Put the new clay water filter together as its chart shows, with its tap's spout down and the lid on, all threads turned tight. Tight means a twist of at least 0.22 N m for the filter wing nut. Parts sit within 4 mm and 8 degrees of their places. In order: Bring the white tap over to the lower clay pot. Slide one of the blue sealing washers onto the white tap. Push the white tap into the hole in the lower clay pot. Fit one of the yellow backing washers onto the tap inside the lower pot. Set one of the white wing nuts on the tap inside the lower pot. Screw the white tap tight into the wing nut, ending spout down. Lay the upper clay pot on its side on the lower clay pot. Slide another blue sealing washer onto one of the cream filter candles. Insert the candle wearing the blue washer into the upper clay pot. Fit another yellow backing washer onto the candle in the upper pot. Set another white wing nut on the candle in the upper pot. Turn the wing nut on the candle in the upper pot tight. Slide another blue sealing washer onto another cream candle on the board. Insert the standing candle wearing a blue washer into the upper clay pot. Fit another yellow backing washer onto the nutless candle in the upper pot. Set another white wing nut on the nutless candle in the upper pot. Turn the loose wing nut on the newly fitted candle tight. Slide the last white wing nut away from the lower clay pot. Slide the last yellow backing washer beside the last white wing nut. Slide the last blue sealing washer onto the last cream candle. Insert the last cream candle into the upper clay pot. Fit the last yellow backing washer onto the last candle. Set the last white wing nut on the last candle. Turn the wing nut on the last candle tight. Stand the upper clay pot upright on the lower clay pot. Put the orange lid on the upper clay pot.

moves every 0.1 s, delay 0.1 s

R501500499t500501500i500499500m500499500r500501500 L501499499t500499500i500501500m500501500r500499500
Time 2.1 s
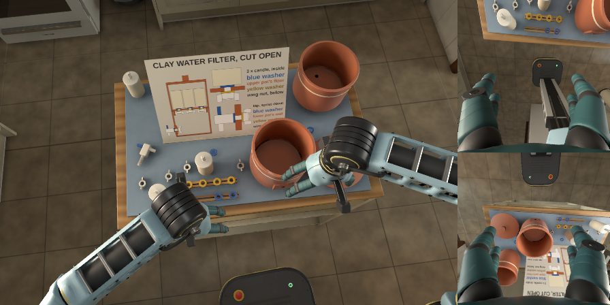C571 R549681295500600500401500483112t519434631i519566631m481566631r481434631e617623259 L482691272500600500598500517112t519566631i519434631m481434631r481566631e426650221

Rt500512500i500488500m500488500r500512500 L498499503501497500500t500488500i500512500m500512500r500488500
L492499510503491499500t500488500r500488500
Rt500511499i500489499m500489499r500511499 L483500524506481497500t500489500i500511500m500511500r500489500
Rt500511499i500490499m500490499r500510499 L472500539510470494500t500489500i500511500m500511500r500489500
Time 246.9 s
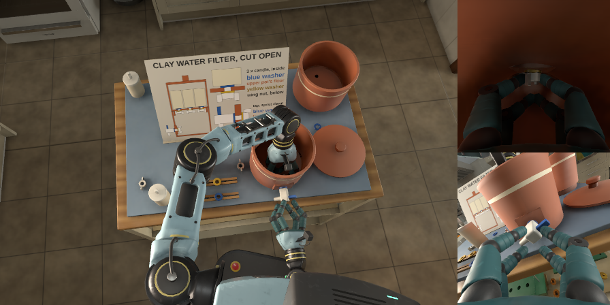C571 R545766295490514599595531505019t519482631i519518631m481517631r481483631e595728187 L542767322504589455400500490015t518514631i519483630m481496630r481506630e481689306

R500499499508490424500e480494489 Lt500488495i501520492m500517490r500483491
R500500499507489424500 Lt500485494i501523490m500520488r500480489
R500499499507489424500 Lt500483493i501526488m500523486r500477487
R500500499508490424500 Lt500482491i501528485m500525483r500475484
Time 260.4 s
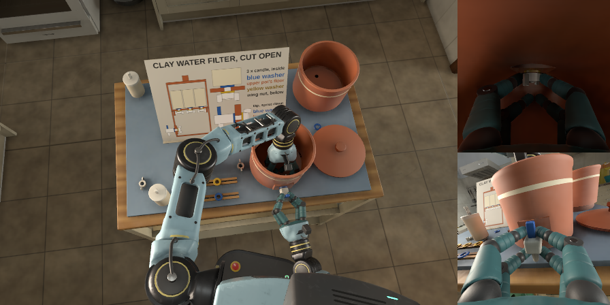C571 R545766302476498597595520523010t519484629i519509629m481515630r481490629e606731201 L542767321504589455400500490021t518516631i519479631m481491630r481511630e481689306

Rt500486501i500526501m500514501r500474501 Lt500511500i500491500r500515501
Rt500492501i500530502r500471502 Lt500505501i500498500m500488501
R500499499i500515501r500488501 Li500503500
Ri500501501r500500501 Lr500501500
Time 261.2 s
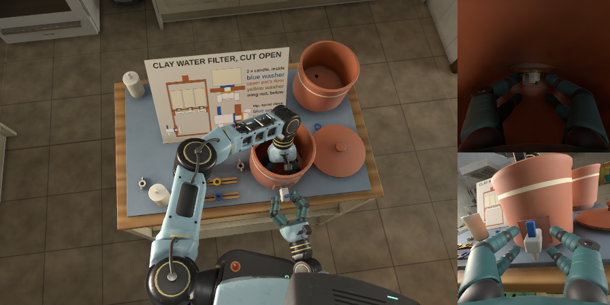C571 R545766301476499597595522523045t519470631i519531631m481530631r481469631e606731201 L542767322504589455400500490036t518526631i519473631m481473631r481527631e481689306

R502494470 L499493509501500500500
R503492470 L499480509
R502491476 L499464508
R501494485 L499446505
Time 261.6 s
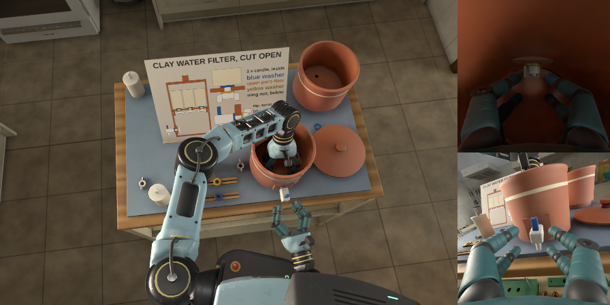C571 R546765293476499597594524523044t519470631i519530631m481530631r481470631e609729195 L542764325504589455400500490036t518526631i519473631m481474631r481526631e482688307

L499433504e486466509
L499427502
R500499499 L499429501
L499441500
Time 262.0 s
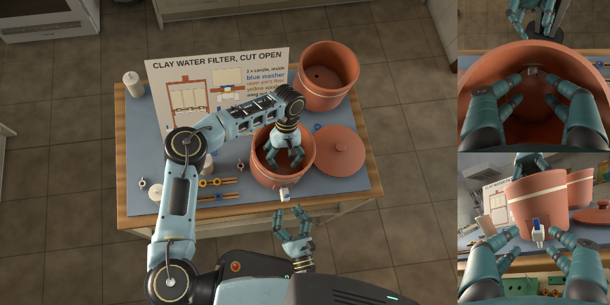C571 R546764290476499597594523523044t519470631i519530631m481530631r481470631e610728193 L542743326505590456400500490036t518526631i519473631m481474631r481526631e477679309

L499457500
L499475499
hold
hold
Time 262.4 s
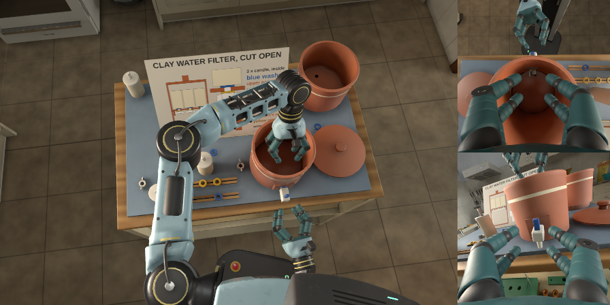C571 R546763290476499597594523523044t519470631i519530631m481530631r481470631e610728193 L542730326505590456400500490036t518526631i519473631m481474631r481526631e475672310

hold
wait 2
Re492499493
Re485498486
Re478497481
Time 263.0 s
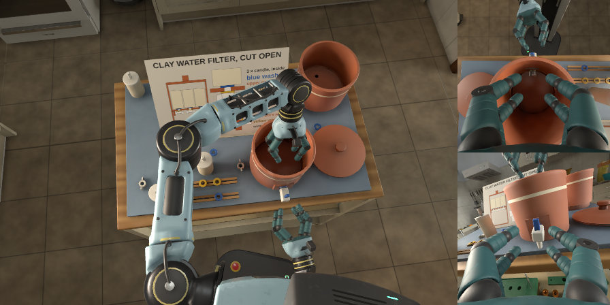C571 R546763290476499597594523523044t519470631i519530631m481530631r481470631e609728192 L542729326504589455400500490036t518526631i519473631m481474631r481526631e475672310

R500494498e479495479 L493498500
R500486498e484493480 L484496502
R502472500500500497500 L467492506
R504460502500501493500 L449488510
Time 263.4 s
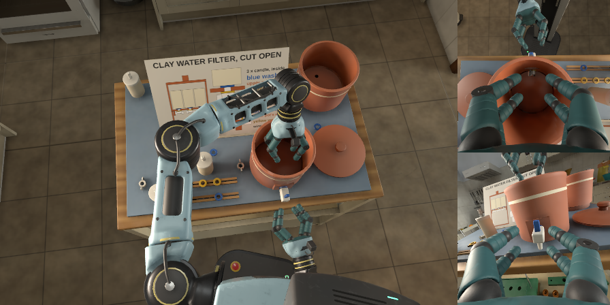C571 R546762290476499597594523523044t519470631i519530631m481530631r481470631e603726186 L540729327504589455400500490036t518526631i519473631m481474631r481526631e474671310

R510458506500501482500 L434486513e450491492
R516463511500501471500 L425487513e446491488
R523473515501500460500 L421493510e447492485
R528481517500499453500 L419501507
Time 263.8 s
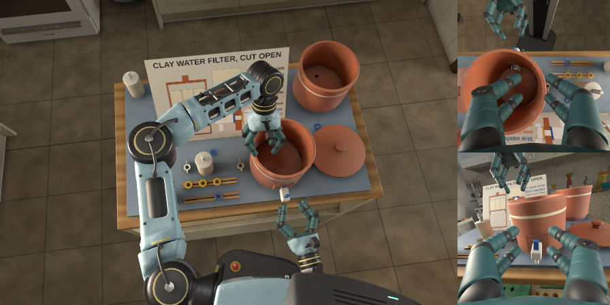C571 R548750292477503597597509523044t519470631i519530631m481530631r481470631e598722177 L522725331505590456400501490036t518526631i519473631m481474631r481526631e459669308

R532486518500497450500 L421508503
R533488519499496448500 L423513500
R533488519498494448500 L436513499
R533488519498493448500 L452511498
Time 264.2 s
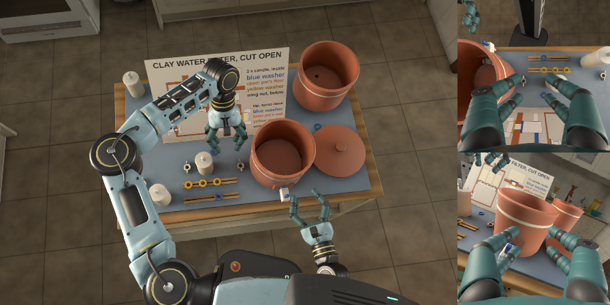C571 R557745298479515597587458526044t519470631i519530631m481530631r481470631e587718173 L497727333505589456401501490036t518526631i519473631m481474631r481526631e442669301

R533488519497491448500 L471507498
R533488519497489449500
R533488520497488449500
R533487520496486450500
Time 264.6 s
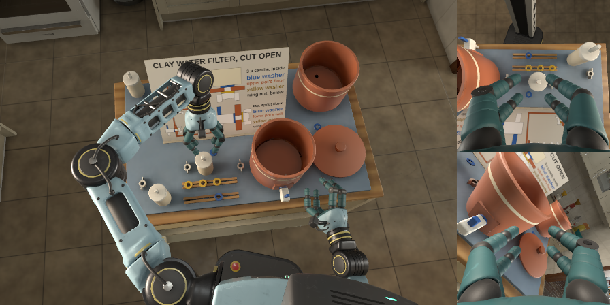C571 R567741305482529594547418534044t519470631i519530631m481530631r481470631e582720177 L484730333505589455400501490036t518526631i519473631m481474631r481526631e436670297

R533487520496484450500
R532486519495483451500
R532487519495481452500
R532487520494480452500
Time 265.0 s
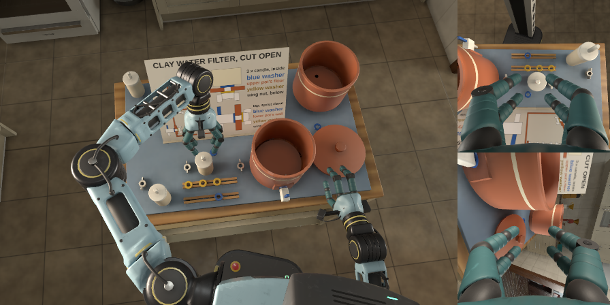C571 R578738311486542590490409541044t519470631i519530631m481530631r481470631e595727187 L484730333505589455400500490036t518526631i519473631m481474631r481526631e436670297

R533487520494478453500e569502554
R532487520493476454500e568493555 Le501497501
R532487520492474455500e565484554
R532487520492473456500e561475553
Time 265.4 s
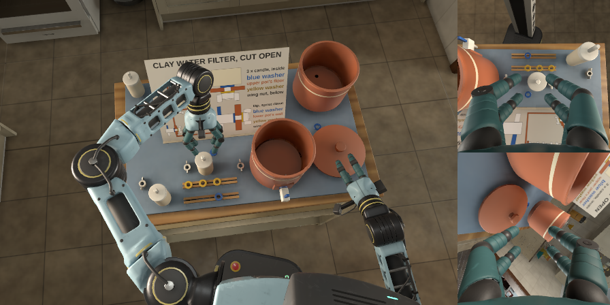C571 R588734318491554584437432537044t519470631i519530631m481530631r481470631e616729203 L484730333504589455400500490036t518526631i519473631m481474631r481526631e436670297

R532487520491471457500e555469550
R532487520491470458500
R532487520490468459500
R532487520490467460500
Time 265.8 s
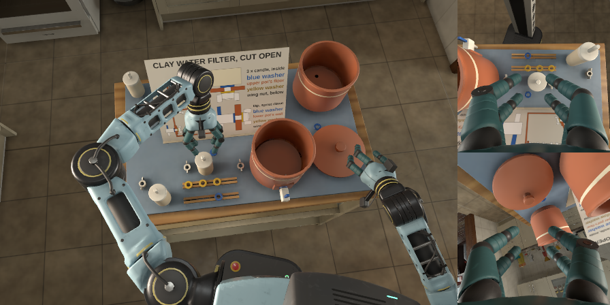C571 R598731325495565576405474516044t519470631i519530631m481530631r481470631e634720219 L484730333504589455400500490036t518526631i519473631m481474631r481526631e436669297

R532487519489466461500
R532487520489465463500
R532486520488464464500
R531486520488462465500
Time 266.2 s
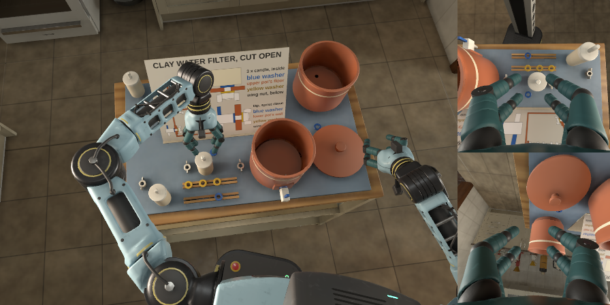C571 R608727331499575566404517480044t519470631i519530631m481530631r481470631e645708231 L484730333504589455400500490036t518526631i519473631m481474631r481526631e435669297

R531486520487461466500
R531487520487460468500
R530488519486461470500
R529488518486461472500
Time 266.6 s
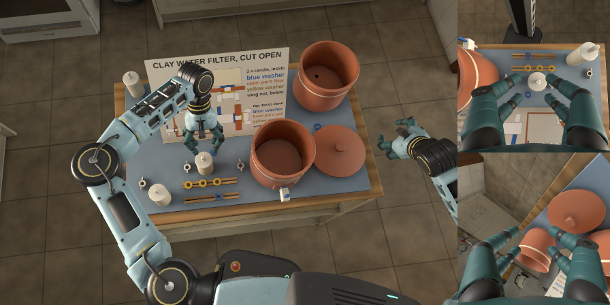C571 R618724338504583555433543439044t519470631i519530631m481530631r481470631e648699241 L484730333504589455400500490036t518526631i519473631m481474631r481526631e435669297

R523489515488467477500
R518491511491474483500
R511494506495484490500
hold
